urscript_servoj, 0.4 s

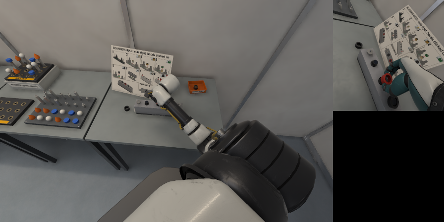R joints 8 24 105 14 -76 17, 480 -368 938, 0 -1 -100, 98 -21 0, 25, tips 15 26 124, 25 66 126, 6 66 125, -10 42 56, -22 42 51. Torso joints 444. Base. Head -41 53. Camera 47 -54 1539, 45 -40 -80, -66 -75 0
servoj([0.1349, 0.4142, 1.8248, 0.2373, -1.3222, 0.3032])
rq_move(189)
set_thumb([0.015, 0.026, 0.124])
set_index([0.025, 0.066, 0.126])
set_middle([0.006, 0.066, 0.125])
set_ring([-0.010, 0.042, 0.056])
set_little([-0.022, 0.042, 0.051])
set_torso([0.444])
set_base([0.000, 0.000, 0.0000])
set_head([-0.7192, 0.9207])

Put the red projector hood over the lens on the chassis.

servoj([0.1238, 0.4012, 1.7986, 0.2259, -1.2867, 0.2956])
rq_move(227)
set_thumb([0.017, 0.053, 0.114])
set_index([0.022, 0.050, 0.121])
set_middle([0.006, 0.053, 0.120])
set_little([-0.021, 0.042, 0.051])
